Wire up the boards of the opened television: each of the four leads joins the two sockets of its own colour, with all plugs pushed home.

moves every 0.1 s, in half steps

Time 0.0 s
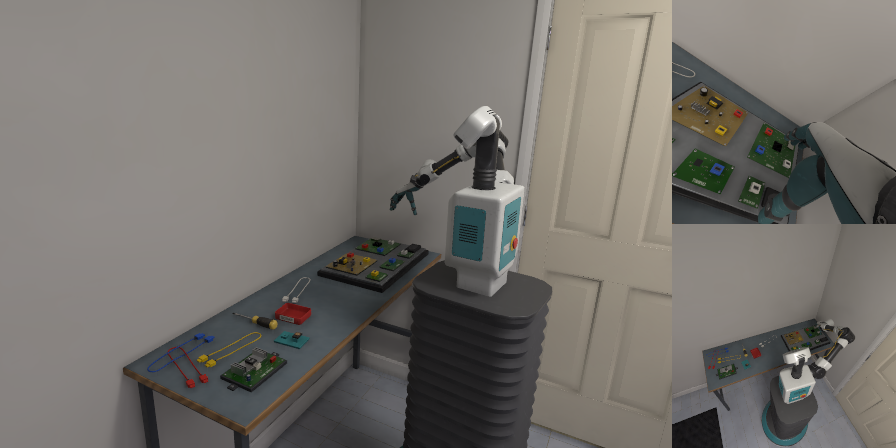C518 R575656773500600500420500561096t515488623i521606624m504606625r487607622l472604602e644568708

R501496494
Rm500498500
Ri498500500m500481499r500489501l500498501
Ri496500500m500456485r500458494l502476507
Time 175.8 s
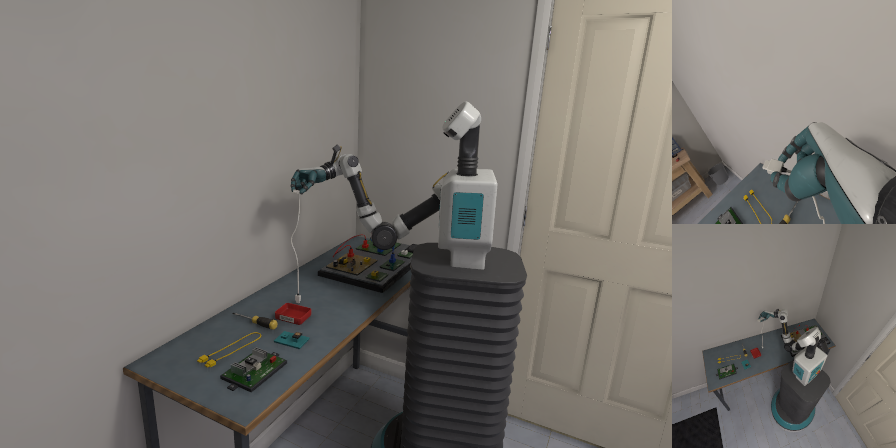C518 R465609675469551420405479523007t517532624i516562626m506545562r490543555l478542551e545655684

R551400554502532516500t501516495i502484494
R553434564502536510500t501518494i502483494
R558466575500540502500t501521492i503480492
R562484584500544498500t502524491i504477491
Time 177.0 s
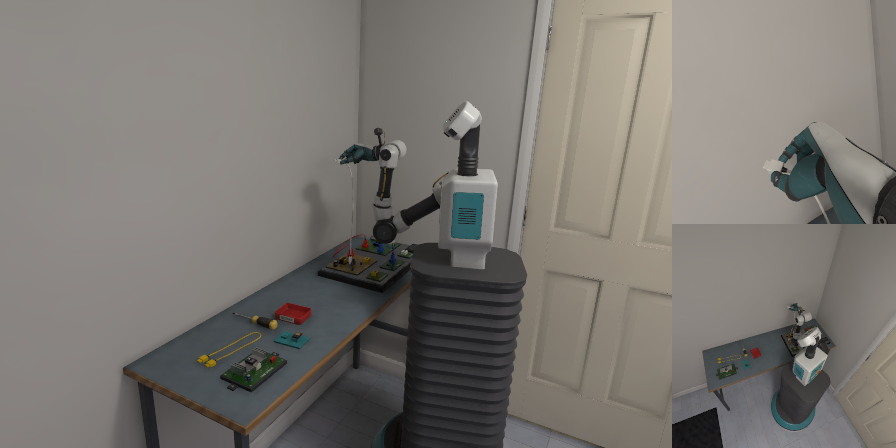C518 R508594740413549495478471593006t517533624i515561625m506546562r490543555l478542551e550656709

R590498625513570493500
R592496625518572488500
R592496625520572481500
R592498623523574476500
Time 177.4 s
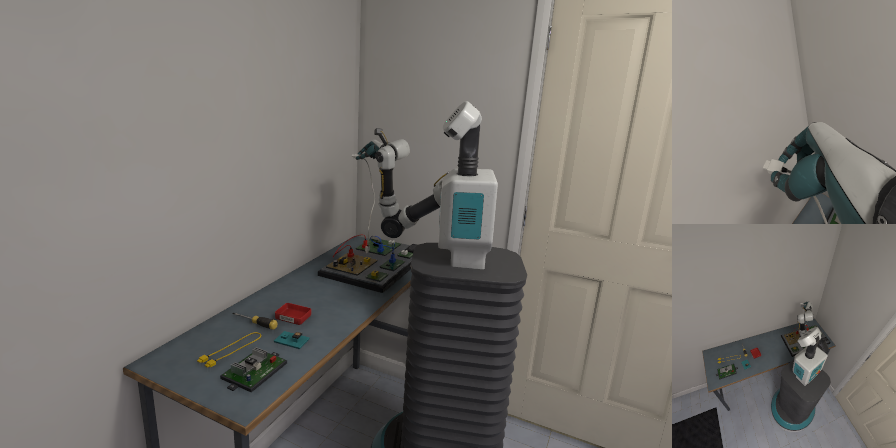C518 R526593768427554541521460589006t517533624i515561625m506546562r490543555l478542551e560657728

R594498622526576469500
R590496615526574463500
R588496609529572456500
R585498602530570452500
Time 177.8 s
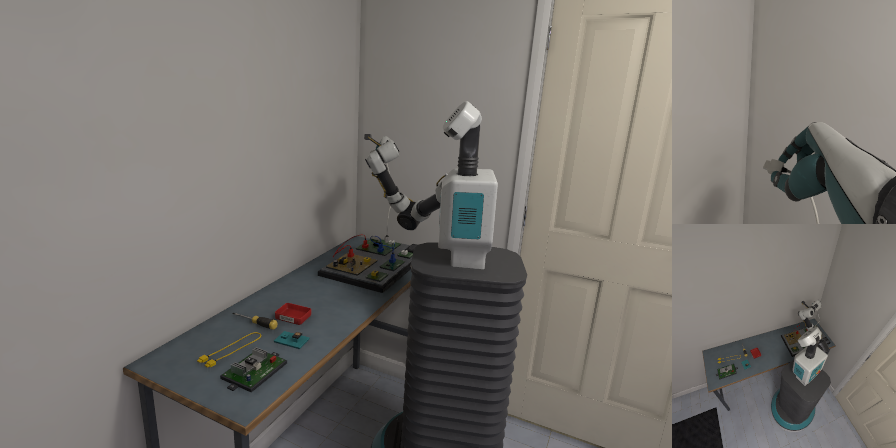C518 R546594793473555579546436561006t517533624i515561625m506546562r490543555l478542551e580654747

R578500591530566450500
R572504580527564447500t501525490i505475489
R565520569524558443500t500517494i503482494
R556538557518552443500t500515495i503485495
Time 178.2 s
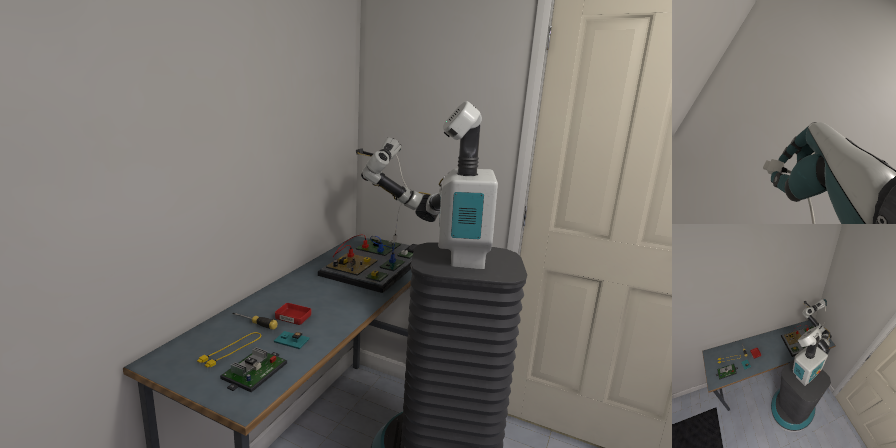C518 R563596810528539588536411528006t517532624i515561626m506546562r490543555l478542551e600649758

R547564545512546444500
R538588532506542445500t500515495i503484494
R533606517501534451500
R528618504496528454500t500519494i502481493
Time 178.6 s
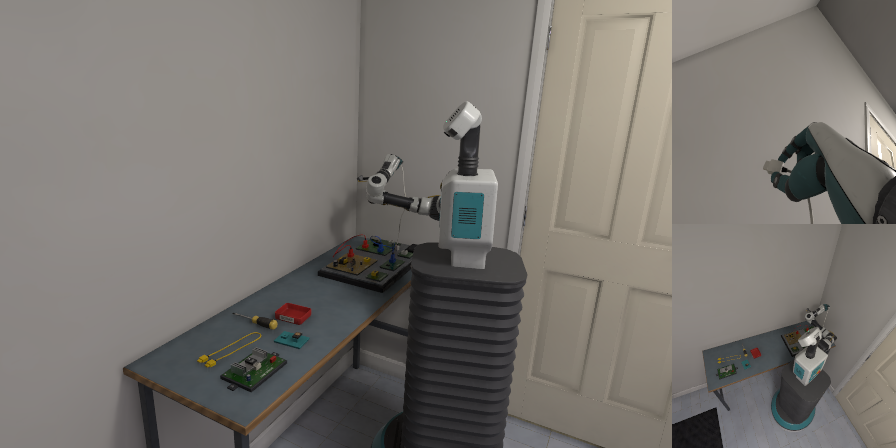C518 R572615816562518576507402518007t516532624i516561625m506546562r490543555l478542551e614649759

R524620488492520463500t501522492i503478491
R522620481487516472500t501525490i504475489
R517616478482512484500t502529488i505472487
R511616483473512492500t502527489i504474488
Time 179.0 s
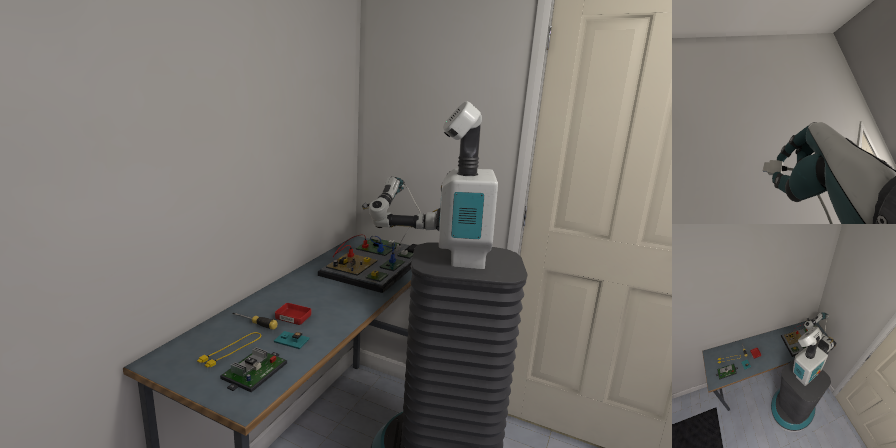C518 R577639812573513568491404528006t514533624i519561626m506546562r490543555l478542551e620660751

R501614494464514504500t503521492i500478491
R493614506456518512500t506525490i502475489
R479612515448520524500t506528488i504472487
R470612521441522530500t505531486i506470485
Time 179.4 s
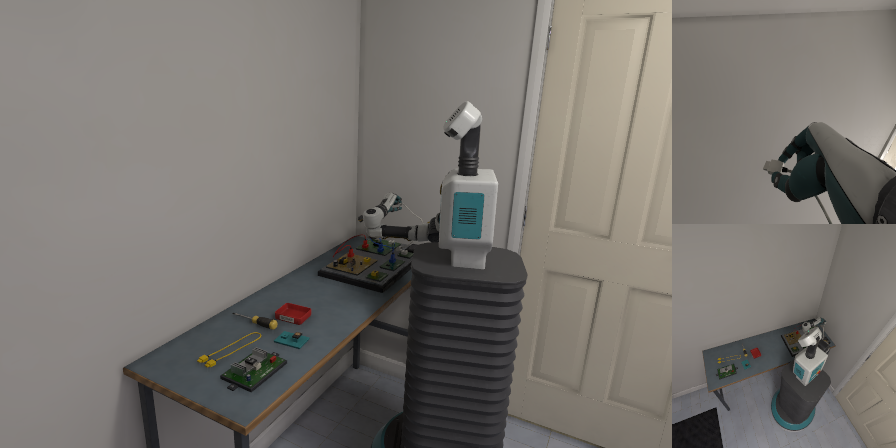C518 R575664814577540549506418557006t516533624i517561625m506546562r490543555l478542551e610669742

R460610521438522535500t504533485i506468484
R459604518439522537500
R459596511441522538500
R464586506445522537500
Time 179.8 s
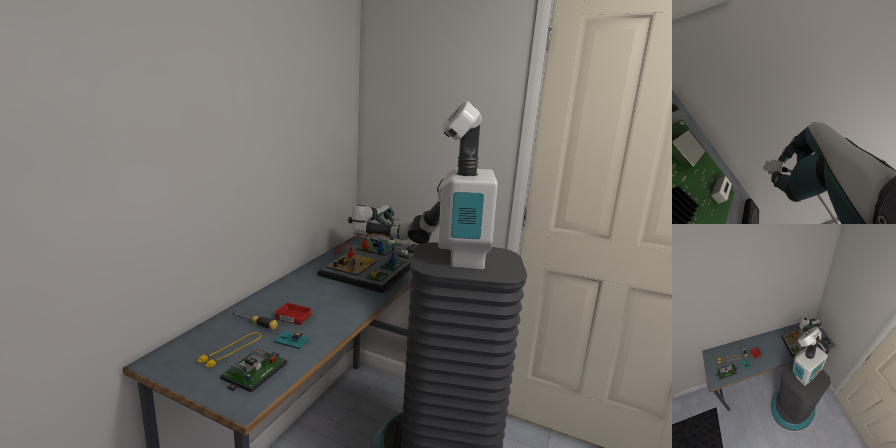C518 R566687816568572512534454582006t516533624i516561625m506546562r490543555l478542551e590667740

R476570501453524535500
R486552501463524529500
R496526501478516519500
R500506498
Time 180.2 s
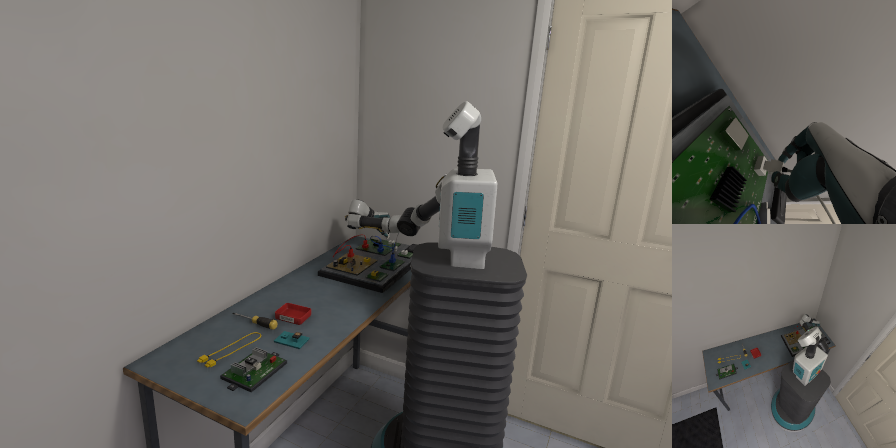C518 R563698815555582486551480584006t516533624i516561625m506546562r490543555l478542551e579659742

Rt504529487i505471486
Rt503522492i504479492
Rt502515495i502485495
hold
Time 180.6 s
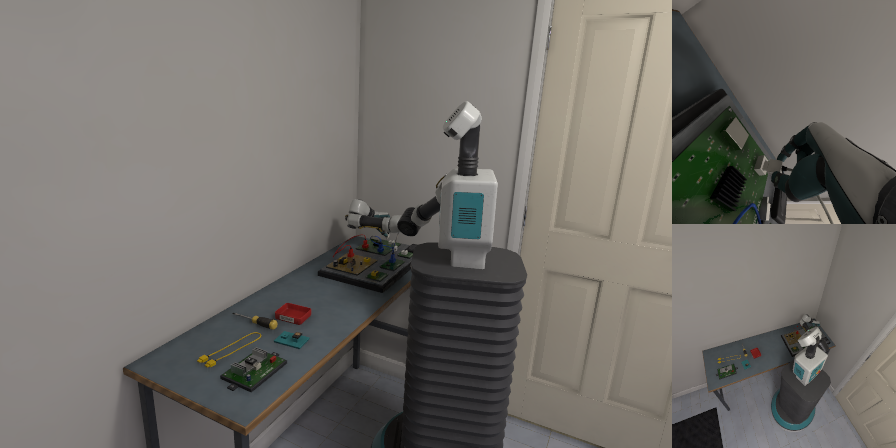C518 R562698815555583487551480584006t516532624i517562626m506546562r490543555l478542551e579659742

Ri499484494
hold
hold
hold
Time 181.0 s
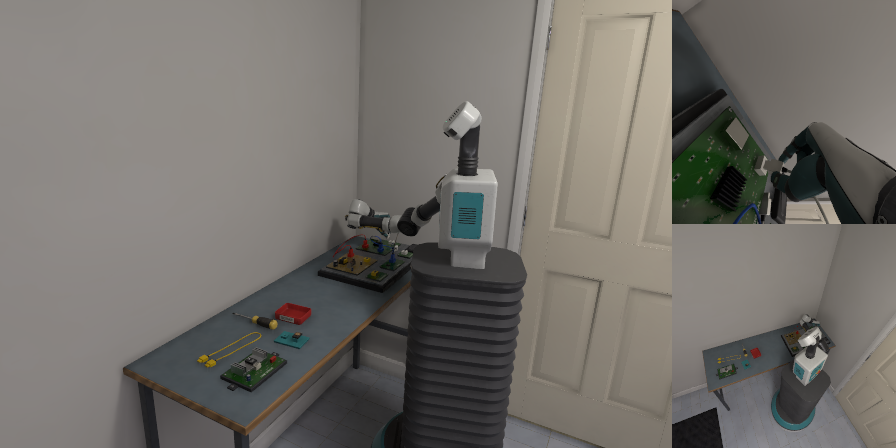C518 R563698815555582487551480584007t517532624i515562625m506546562r490543555l478542551e579659742

hold
hold
hold
hold
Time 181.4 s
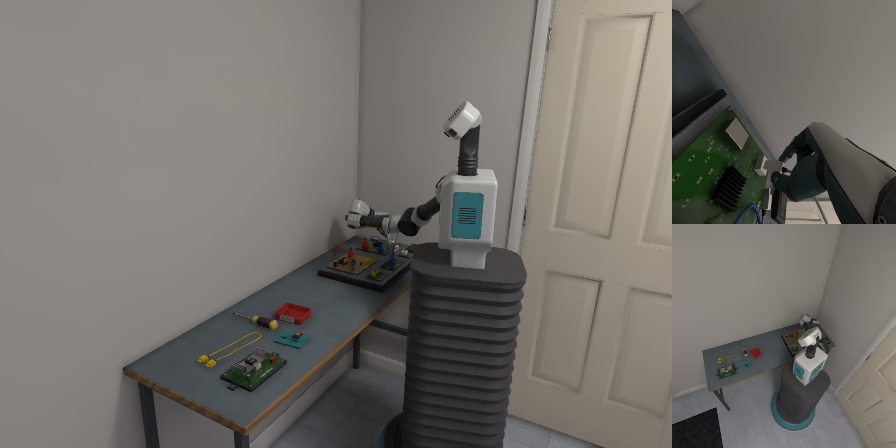C518 R563698815555582487551480584007t517532624i515562625m506546562r490543555l478542551e579659742

hold
hold
hold
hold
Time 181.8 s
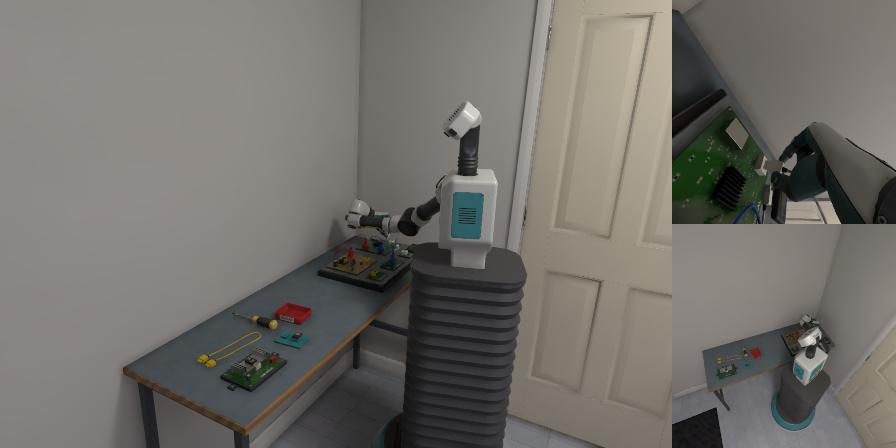C518 R563698815555582487551480584007t517532624i515562625m506546562r490543555l478542551e579659742

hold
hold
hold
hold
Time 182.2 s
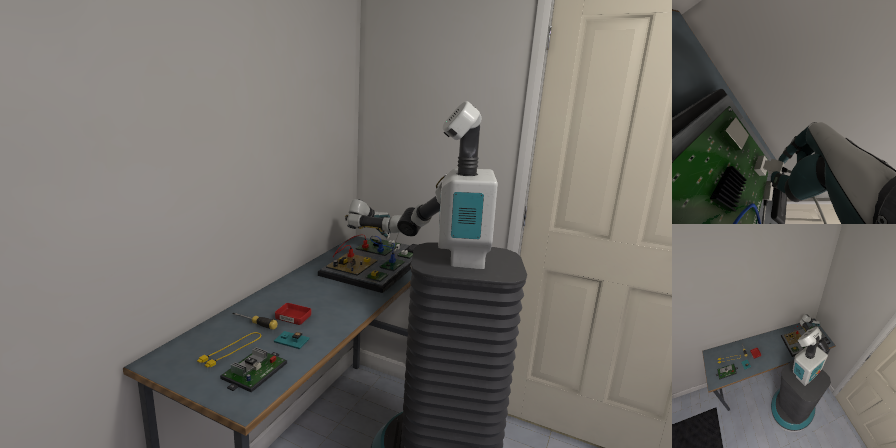C518 R563698815555582487551480584007t517532624i515562625m506546562r490543555l478542551e579659742

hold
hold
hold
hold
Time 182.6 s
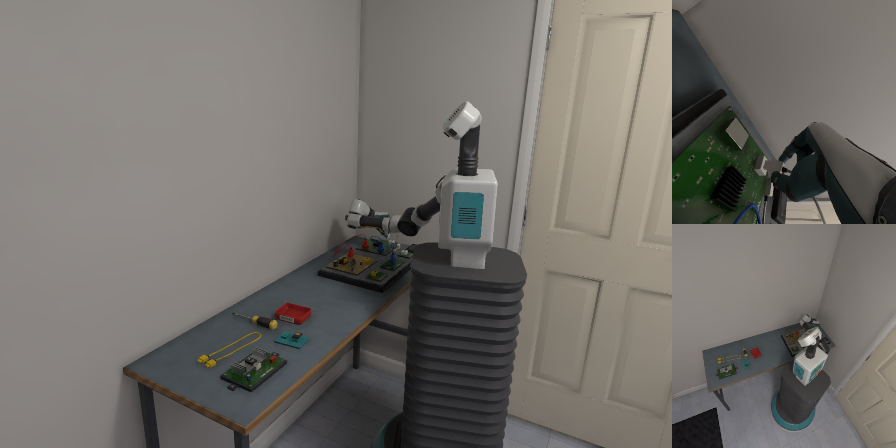C518 R563698815555582487551480584007t517532624i515562625m506546562r490543555l478542551e579659742

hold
Rt500515495
R504496499
R507498503496504499500
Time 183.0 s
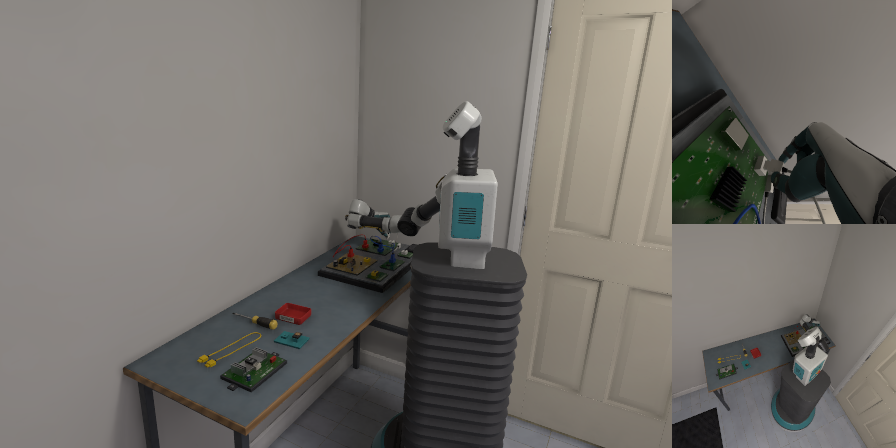C518 R563698815555582487551480584007t517532624i515561625m506546562r490543555l478542551e579659742

R509498504494506499500
R507496503496504499500
hold
hold
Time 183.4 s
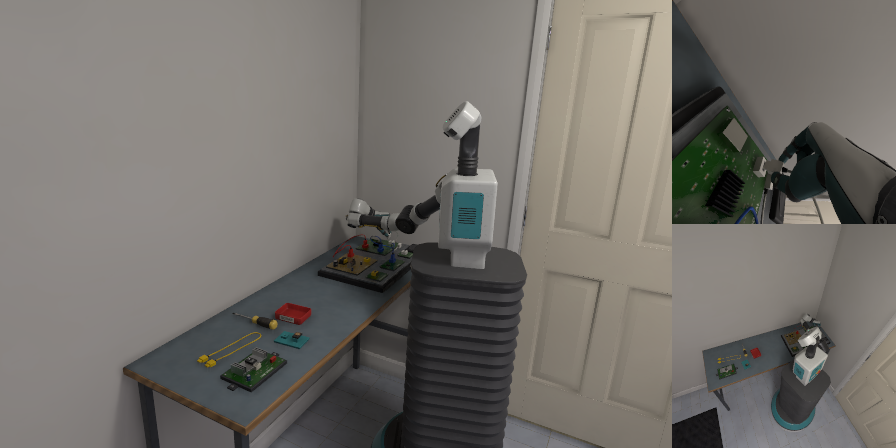C518 R564698816555581483553482583007t516532624i515561625m506546562r490543555l478542551e578657743

R501496496
hold
hold
R501496496
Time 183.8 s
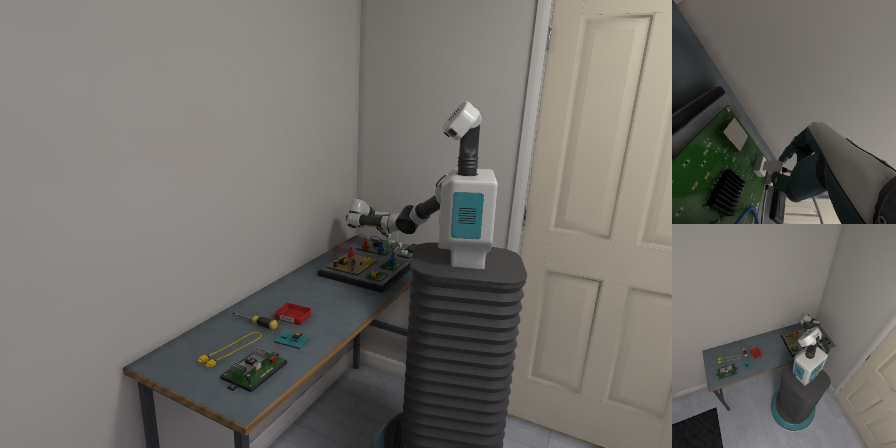C518 R564698816555581483553482583007t516532624i515561625m506546562r490543555l478542551e578657743

hold
R501496496
hold
hold
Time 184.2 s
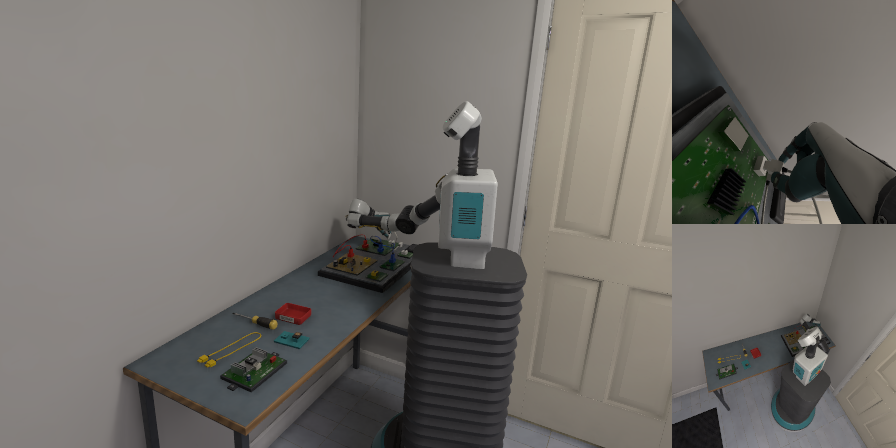C518 R563698816555581483553482583007t516532624i515561625m506546562r490543555l478542551e577657743

hold
hold
hold
hold
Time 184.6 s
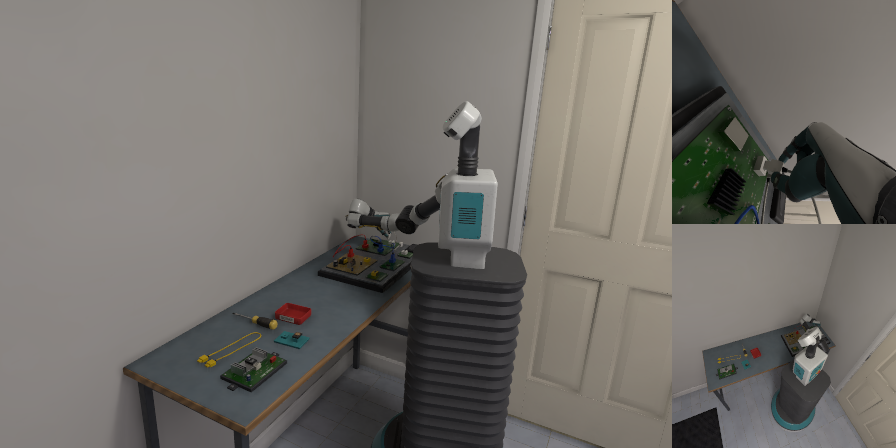C518 R563698816555582483553482583007t516532624i515561625m506546562r490543555l478542551e577657743

hold
R515502501498496500500
R528508506496492501500
R531510503496492501500t500514496i503485495
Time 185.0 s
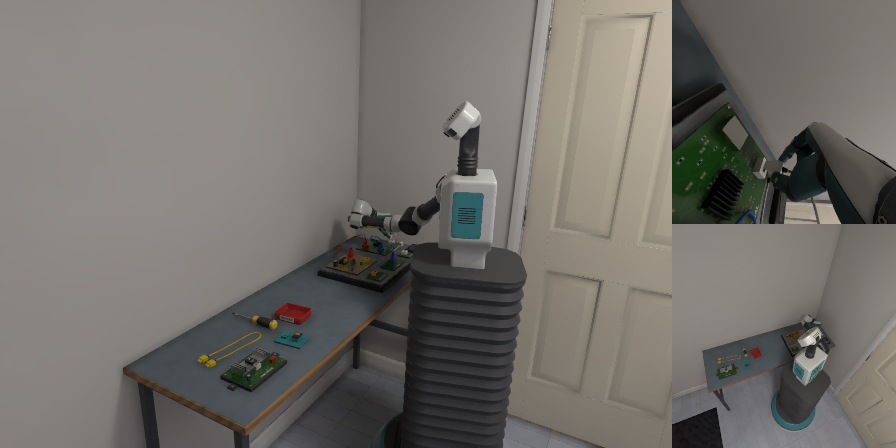C518 R567700817556581483550483585007t516532624i515561625m506546562r490543555l478542551e581659744

R524506499
R513502495
R506500490
R499500488
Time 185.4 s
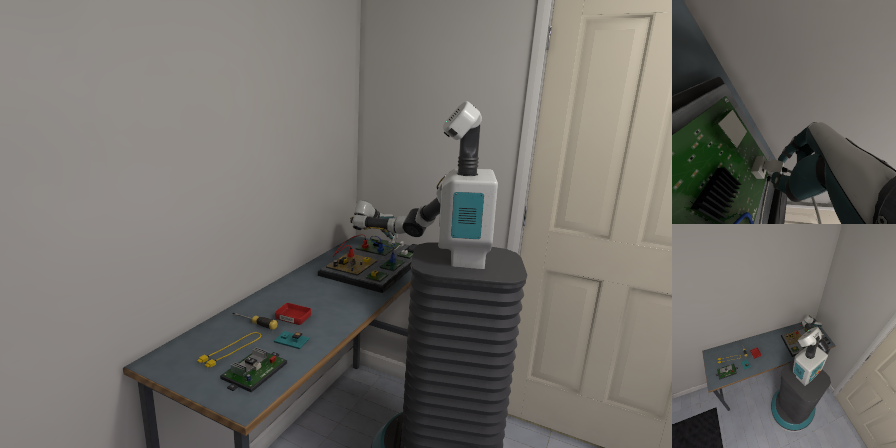C518 R569701816556581484549484586007t516532624i516561626m506546562r490543555l478542551e585661744

R497500488498500498500i501486495
R495500495491500496500
R497502503482502494500t500515495i502484494
R497502507478502493500t500517494i503481493
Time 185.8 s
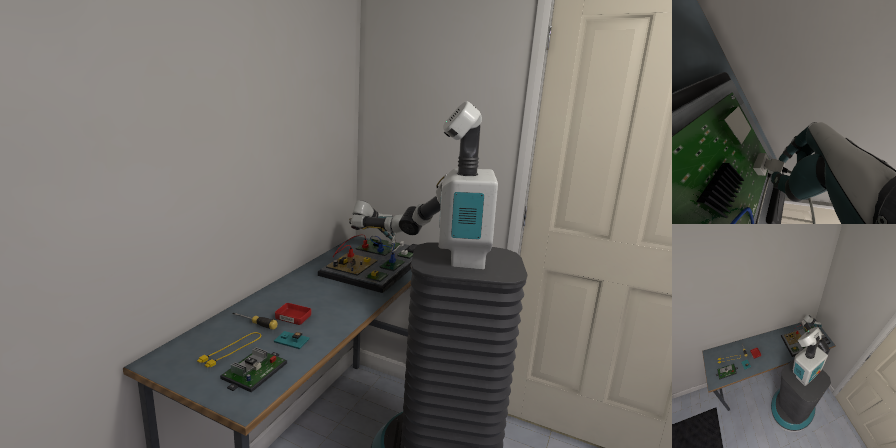C518 R568701816558579479549487586007t516532624i515562625m506546562r490543555l478542551e581659744

R497502507477502491500t501520493i504478492
R499502504487500495500t502523491i504476490
R500500500t503526490i505473488
R503498497504500509500t504528488i506470486
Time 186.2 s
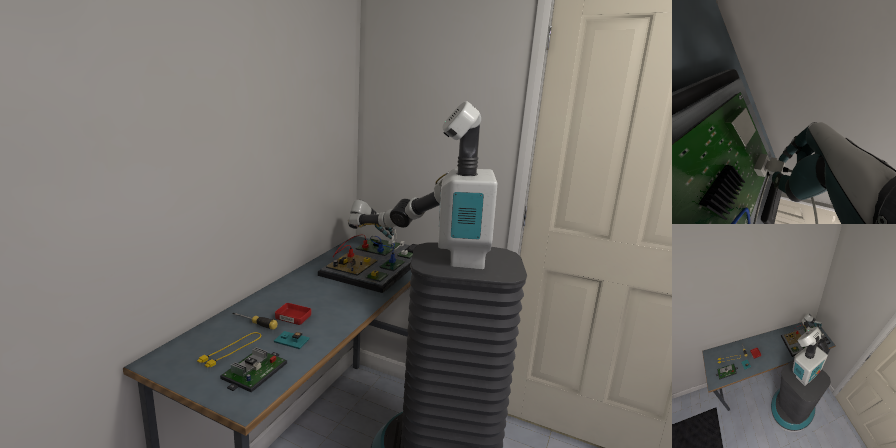C518 R567701817560574470550494587006t515533624i515562625m506546562r490543555l478542551e572651745

R505496497511502520500
R505496497516502527500
R505496497519504529500
R503496497519502530500
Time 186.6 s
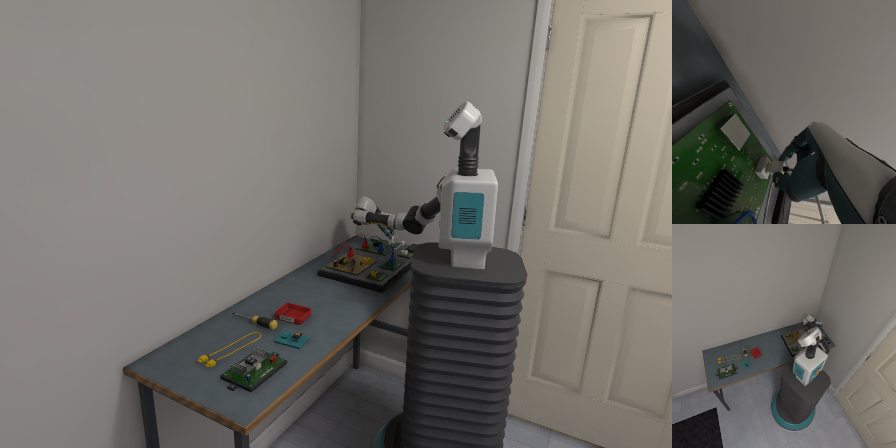C518 R568701817546586478552494585006t514533624i515562625m506546562r490543555l478542551e585658746

R503498497519502530500
R505498497519500530500
R505498497519500530500
R505498497520498532500
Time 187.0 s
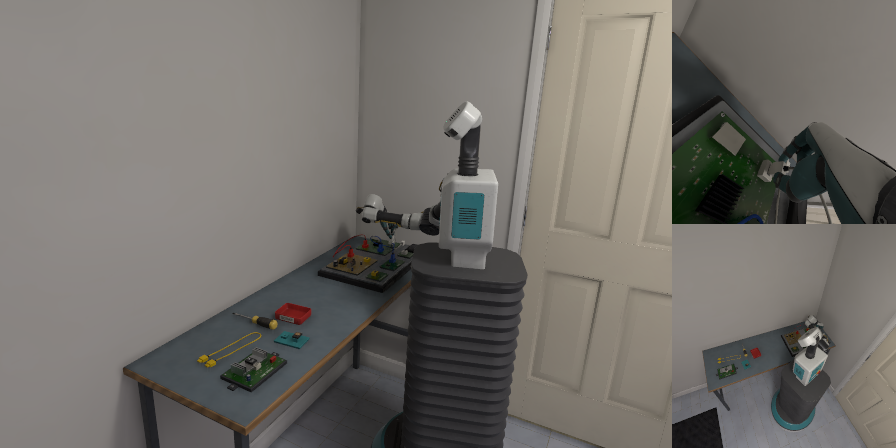C518 R568701817526596491554493584006t513533624i515561625m506546562r490543555l478542551e603661749

R505500495520498532500
R505498493514498524500t505529488i506471487
hold
hold
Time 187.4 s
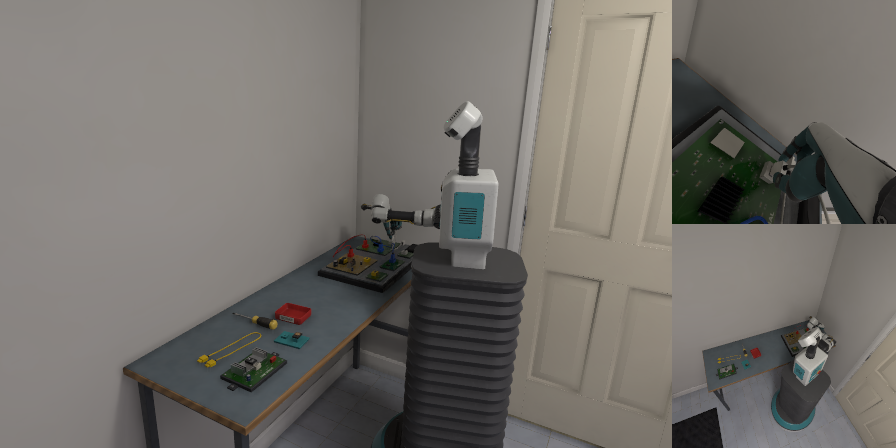C518 R568701817514599499553494584006t513533624i515561625m506546562r490543555l478542551e617657753

hold
hold
hold
hold
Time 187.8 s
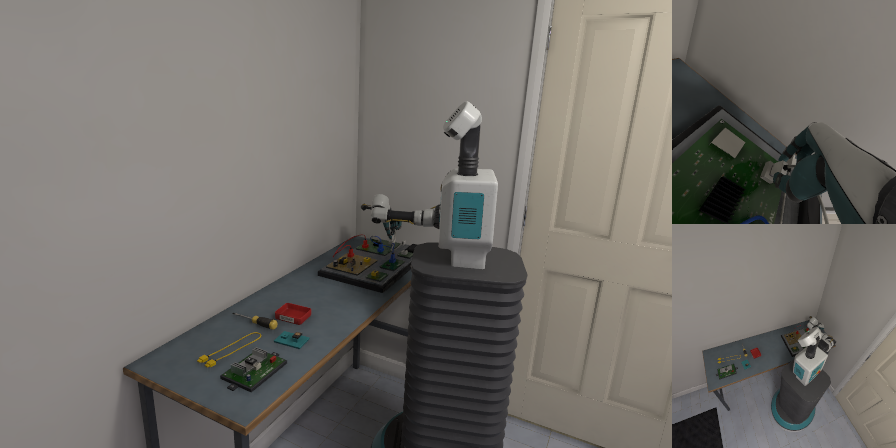C518 R568701817514599498553494584006t513533624i515561625m506546562r490543555l478542551e617657753

R500498498
Rt505525490i505474489
Rt503517495i503482494
Rt503514496i503486495
